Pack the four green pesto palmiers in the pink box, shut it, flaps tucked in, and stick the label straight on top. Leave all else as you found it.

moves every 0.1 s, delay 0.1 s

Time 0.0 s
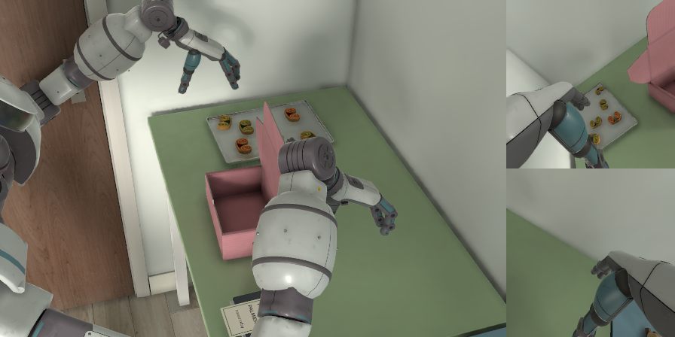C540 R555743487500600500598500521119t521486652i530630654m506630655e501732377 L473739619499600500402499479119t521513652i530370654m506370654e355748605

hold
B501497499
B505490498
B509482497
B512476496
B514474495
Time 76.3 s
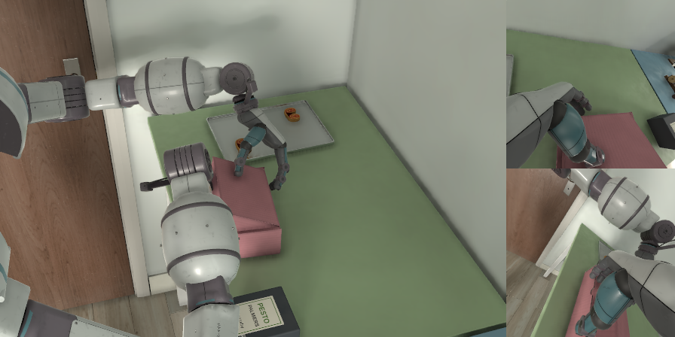C540 R474761525519598504494497600096t521500654i530615655m505617654e484743391 L506762550475561425415449487088t520496653i530387654m506387654e383730588

hold
Lt497498500
Lt497499500
hold
Lt498499500
R499500500
Lt498500500
hold
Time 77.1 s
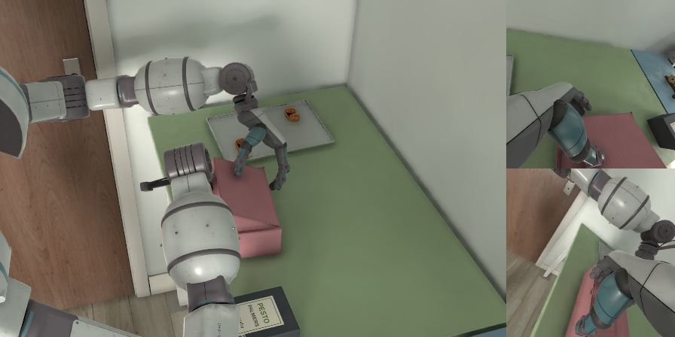C540 R474761525519598504494498600096t521500654i530615655m505616654e484743391 L506762550475561425415449487088t520496653i530387654m506387654e383729588

Lt499500500
R495499499500500499500 L499502500500501497500t499503500i500497500m500497500
R484497497500500496500 L498503499501500493500e488499502
R478496492503501494500t500502499i500498499m500496500 L496504499502500490500t498503500
R478496484508504494500t500505499i500495499m500493500 L494504499502500486500
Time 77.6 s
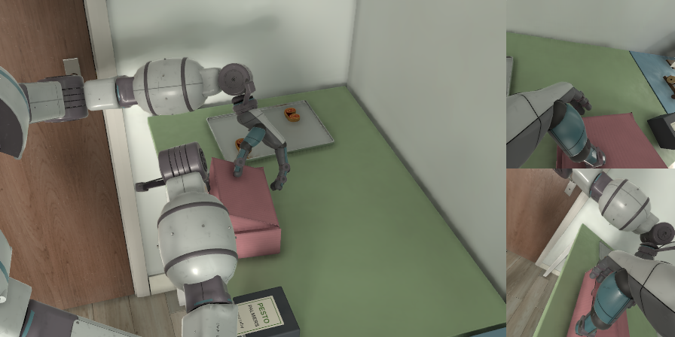C540 R471761524521598503494498600096t521500654i530615655m505616654e484743391 L506763550477562425413453487094t521500653i530385655m506385654e381729588

R485499476511507495500t500508500i500492500m500490500 L494504499503500484500t498500500
R492501471513508495500t500510500i500491500m500489500 L495504498503500485500
R497503468514508495500t500511500i500489500m500489500 L497504498502500486500
R500505468515509495500t500511500i500489500m500489500e470522446 L497506499502500487500t498499500
R502505468515509495500t500511500i500489500m500489500 L497505499502500488500
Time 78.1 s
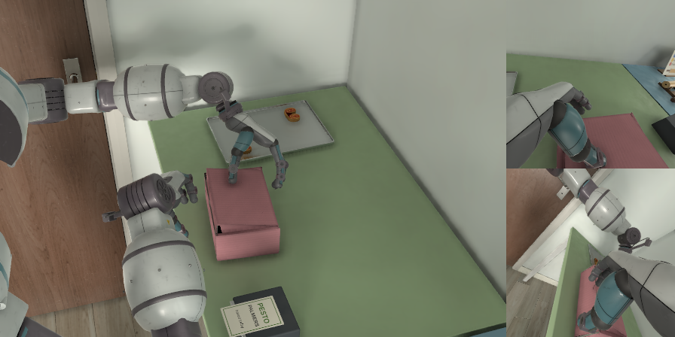C540 R465760512532592520504478597071t521511653i530604654m506602654e473755372 L505764550494569428404477486096t521501653i530384654m506385654e369732587

R503505468515509494500t500510500i500489500m500489500 L498504499501500490500
R503506468515509494500t500509500i500489500m500489500 L498504499501500492500t498497500
R504506468514509494500t500509500i500489500m500489500 L499502500501500495500
R504506468514509494500t500509500i500490500m500495500 L501497500501501497500
R505507468515509494500t500510500i500495500m500496500e441511452 L505489500501503498500
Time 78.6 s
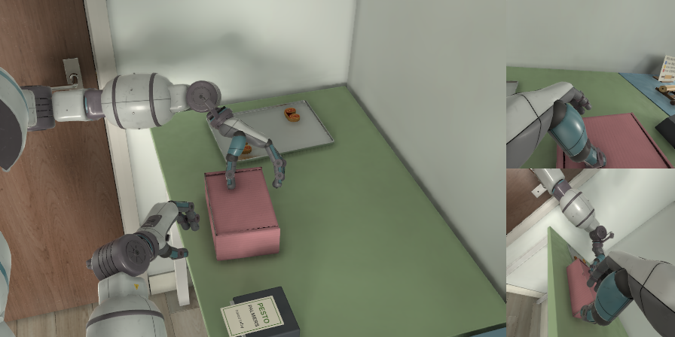C540 R466762496546581537516451586038t521527653i530586655m506584654e450765344 L504766550505571430401492485096t521501653i530384654m506385654e361735585

R505507468515509494500t501500500i500499500m500499500e436509457 L507484499502506497500t500499500
R504507468514509494500t501506498i500494499m500495499e433507463 L506485497505511496500t502500500
R503507469514510494500t500501500i500499500m500499500e439502467 L505488496506514495500t502497500i500504500m500503500
R504507469514510494500t500502500i500499500e447497471 L504490496506515495500t501494500i500507500m500507500
R504507470514509494500t499497501e452495475 L504493496507515495500t500491500i500510500m500510500
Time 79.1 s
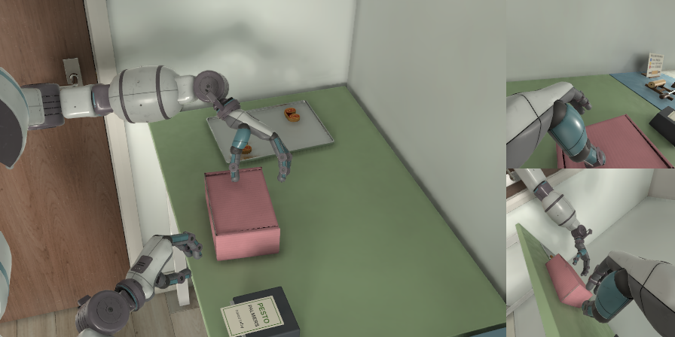C540 R468764479560564548523429566023t522535652i530578654m506579654e419768322 L506759549500575434400500500092t521498653i530385654m506385654e368734586

R504508471514508494500t499501500i500501500e453496481 L504494495507514495500t500490500i500510500m500511500
R503508472513509494500t500505499i500497499m500498499e462495485 L504494495506514495500t500489500i500511500m500511500
R503508471513509494500t500501500i500501500m501500500e473493486 L503494496506515495500t500489500i500511500m500511500
R505507471514509494500t500503500i500498500m500499500e484493488 L504494496506515495500t500490500i500511500m500511500
R506508471515509494500t501508498i500495499m500497499 L504495495507515495500t500491500i500511500m500511500
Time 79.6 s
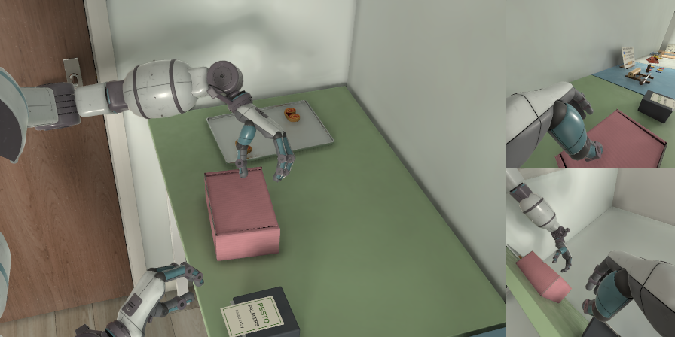C540 R470766464573546551523414545021t521537653i530578654m506579654e398765311 L508756547492582444404508525064t521485653i530400655m506400654e378734585

R508508471515510494500t501513497i500492498m500496499 L504495494507515494500t500491500i500511500m500510500
R510507473515510494500t500497501i500503501m500502501 L504495495506515494500t500491500i500511500m500510500
R511507477514509495500m500503501 L503496495506515495500t500490500i500510500
R512506483512508495500 L503495495507515495500t500490500i500505500m500505500
R512504489509506496500 L504495495507515494500t500500499i500501500m500501500
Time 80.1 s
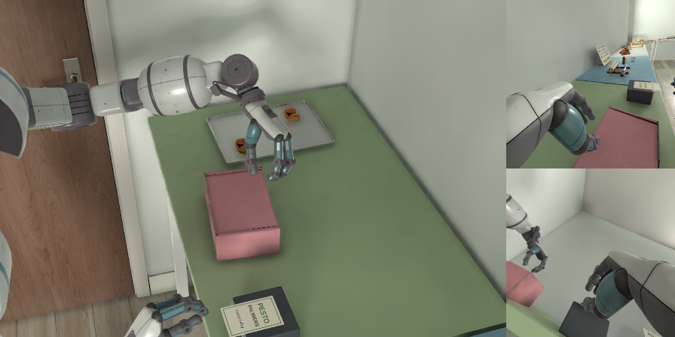C540 R475769448585522547518402513018t522540653i530578654m506579654e396763308 L509753545487590459418513556030t521469653i530419655m506418655e388733585

R508503495 L504495495507515494500t501495498i500505499m500504499
R504502498501502500500 L503495494507515495500t500499500i500501500m500502500
L502494494507515495500t500498501m500502500
L502495495506515495500t500499501
R500500500 L503495495506515494500t500495499i500504499m500503499
